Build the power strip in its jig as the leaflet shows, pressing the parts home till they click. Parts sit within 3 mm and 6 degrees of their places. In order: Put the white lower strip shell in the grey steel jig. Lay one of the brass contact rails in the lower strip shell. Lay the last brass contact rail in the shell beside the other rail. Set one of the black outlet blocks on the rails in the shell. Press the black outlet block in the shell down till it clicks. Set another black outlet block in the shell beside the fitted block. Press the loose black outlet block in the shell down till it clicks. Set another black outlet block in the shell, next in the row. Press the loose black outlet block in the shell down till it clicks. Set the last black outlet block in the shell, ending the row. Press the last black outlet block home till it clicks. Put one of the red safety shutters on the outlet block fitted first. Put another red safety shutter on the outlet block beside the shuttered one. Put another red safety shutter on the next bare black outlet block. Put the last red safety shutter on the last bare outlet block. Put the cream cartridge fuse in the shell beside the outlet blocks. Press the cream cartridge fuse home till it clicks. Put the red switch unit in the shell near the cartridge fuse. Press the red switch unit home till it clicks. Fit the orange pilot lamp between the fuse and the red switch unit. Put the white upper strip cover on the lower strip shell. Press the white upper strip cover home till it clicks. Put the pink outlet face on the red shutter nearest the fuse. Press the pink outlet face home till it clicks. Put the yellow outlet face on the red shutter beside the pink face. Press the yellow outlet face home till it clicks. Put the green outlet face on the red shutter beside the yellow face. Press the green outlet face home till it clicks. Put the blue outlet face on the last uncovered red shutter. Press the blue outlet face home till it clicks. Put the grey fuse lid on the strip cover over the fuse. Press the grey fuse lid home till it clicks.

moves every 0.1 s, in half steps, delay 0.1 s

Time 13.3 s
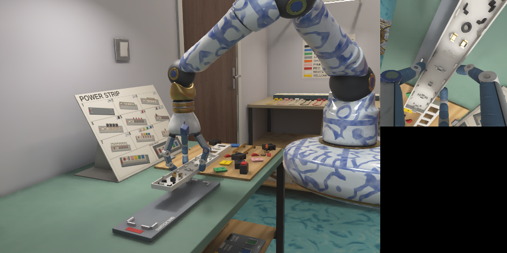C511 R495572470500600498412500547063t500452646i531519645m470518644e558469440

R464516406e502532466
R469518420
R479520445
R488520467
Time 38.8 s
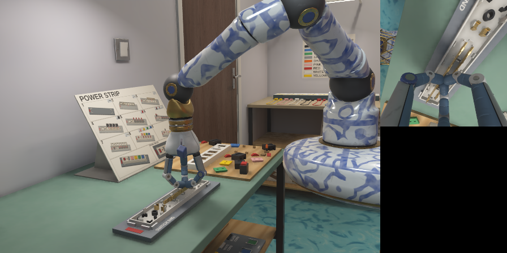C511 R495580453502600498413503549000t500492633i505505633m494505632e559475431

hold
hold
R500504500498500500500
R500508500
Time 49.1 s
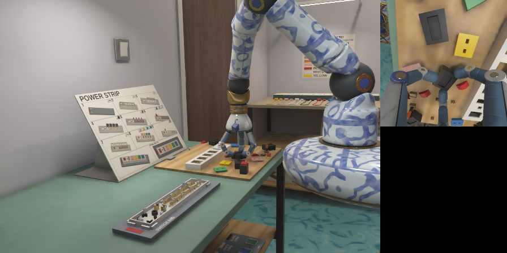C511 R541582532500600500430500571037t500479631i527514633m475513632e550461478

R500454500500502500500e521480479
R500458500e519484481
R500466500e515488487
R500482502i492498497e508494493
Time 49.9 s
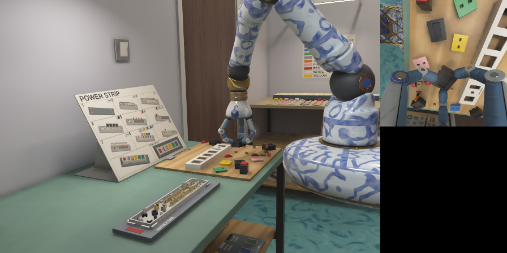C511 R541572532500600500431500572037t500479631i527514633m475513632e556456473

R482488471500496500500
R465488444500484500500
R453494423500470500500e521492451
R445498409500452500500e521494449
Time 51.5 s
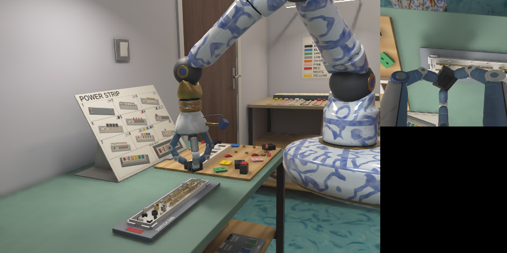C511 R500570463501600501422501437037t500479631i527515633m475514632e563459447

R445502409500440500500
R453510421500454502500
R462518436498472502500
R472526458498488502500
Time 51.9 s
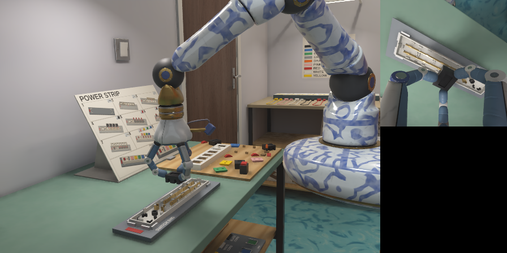C511 R489571445501600502452502412037t500479631i527515633m475514632e558466442

R483530477t500501500
R493528490
R498524498
R500514500
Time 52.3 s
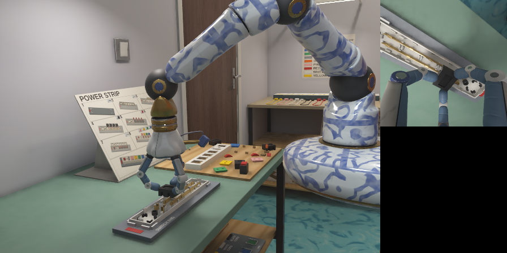C511 R486577440501600501454501411037t500479631i527515633m475514632e555472440

hold
hold
hold
R500504500502500498500
R498508500506500498500m509498496e499516484
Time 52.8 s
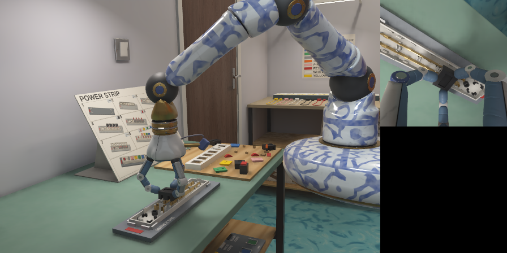C511 R486579440501600501454501411037t500479631i527515633m475514632e554473440

R498512500
R500510500
R502510500
R500510500
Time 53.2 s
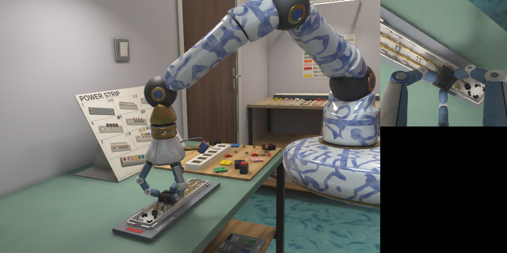C511 R486581440501600504454504411037t500479631i527515633m475514632e554475438

R500508500
R500504500
R500502500
hold
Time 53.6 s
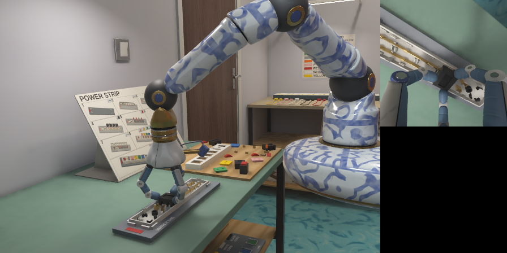C511 R486582440501600504454504411037t500479631i527515633m475514632e553476438

hold
Ri496499499m505499498
Rt500500501i499500500m500500501
Rt500499500i501501500m499500500
Rt500498500i501501501m498501500
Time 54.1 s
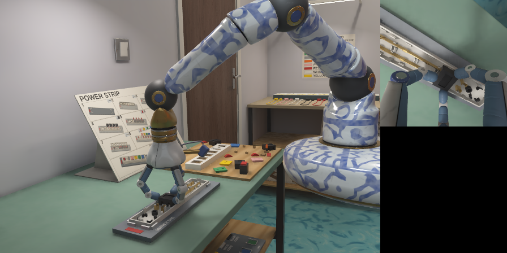C511 R486583440501600504454504411039t500479632i528515633m474514632e553476438

Rt500497500i502501502m498501500
Rt500497500i503502503m498502502
Rt500496500i503502503m498502502
Rt500494501i501501502m499501500
Ri501501502m500500499
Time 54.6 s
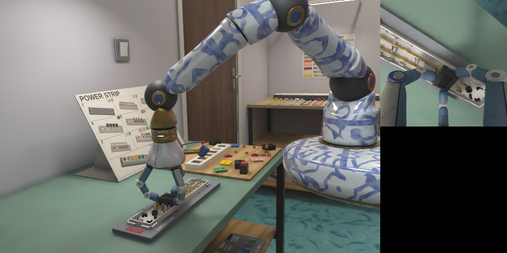C511 R486583440501600504454504411045t500475631i530516635m472516634e553476438

hold
R500498500i502502502
R500492500498502500500
R502488502494502502500
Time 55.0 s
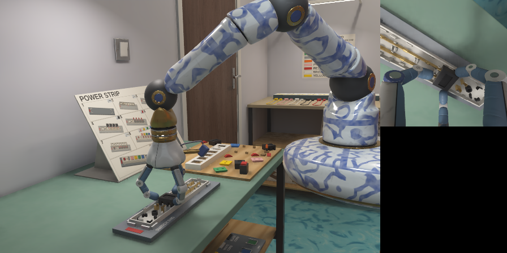C511 R486582440501600503454504411048t500470632i530516636m472516633e553476438

R502488502494502502500i500500499
R500490500496502502500t500503500i495498496m505498500
Rt500508500i490495496m510495500
R498498496t500508500i490494497m511494500
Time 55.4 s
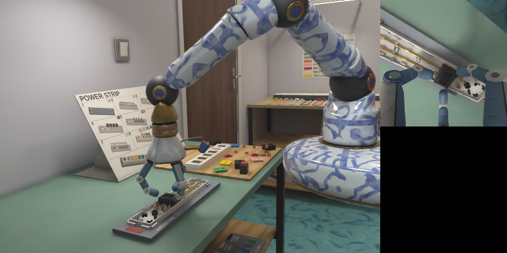C511 R486580440500600500453500412047t500471633i530517636m473515633e554473440

R498500496t500507500i492495499m505497500
R498500494t500504500i495497499m504498500
R498500494t500499500i499500500m501500500
Rt500500499i497499498m504498498
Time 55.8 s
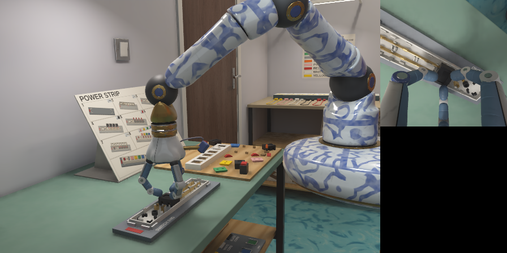C511 R485580439500600500453500412026t500480633i520511633m482510633e554474439

R498500498t500501500i498499500m501499500
R498502498t500500499i498499499m502499499
R500508498t500502499i496497498m504498498
R500514500t500501500i499500500m501500500
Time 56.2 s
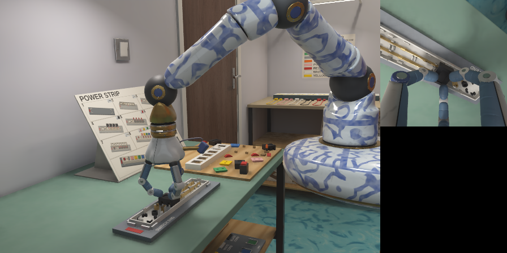C511 R485580439500600500453500412023t500480632i517510632m484509632e553474439

R500516500t500502500i498499499m502499499
R500520500t500504499i496498498m503497498
R500526500i495497498m504497498
R502526500
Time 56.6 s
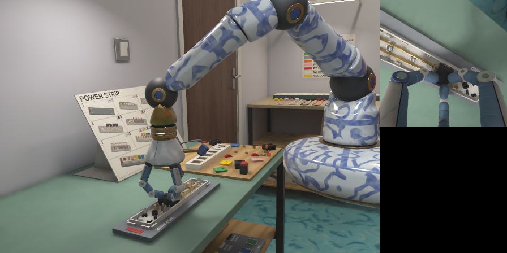C511 R485582439500600500453500412017t500483630i515509630m488508630e553475439

R502524498i499499501m501499501
R500516498t500500503m499500502
R500502498t500499504i502501503m498501503
R502492498m497502503
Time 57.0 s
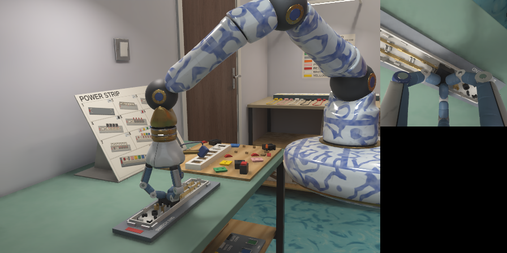C511 R485582439500600500453500412010t500485628i511507628m490506628e553475439

R502484500t500498503i502501503m496502503
R500476500t500497502i503502502m496502502e510490497
R500470500t500491503i508505504m491505504
R500470500t500485504i515508505m485508505
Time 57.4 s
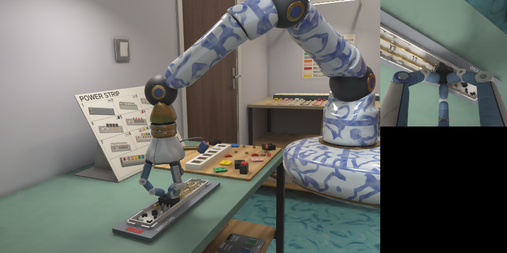C511 R485579438500600500453500412016t500483632i514508631m487508631e554474439

R500474502t500485503i515509505m485509505
R500482500
Ri505503501m495503501
R500498500
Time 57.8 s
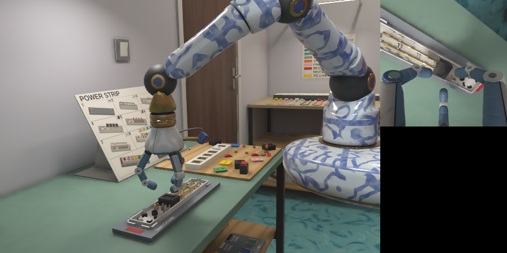C511 R485574438500600500453500412050t500467636i529517637m471517637e556471439

hold
hold
R506486506
R513474517t500499501
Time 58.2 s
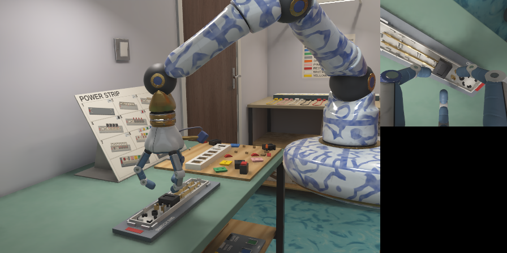C511 R485574438500600500453500412054t500466636i530518637m470518637e556471440

R530472542500496500500
R546480565500492500500
R555490580500490500500e530452532
R561496584502488500500e528458534
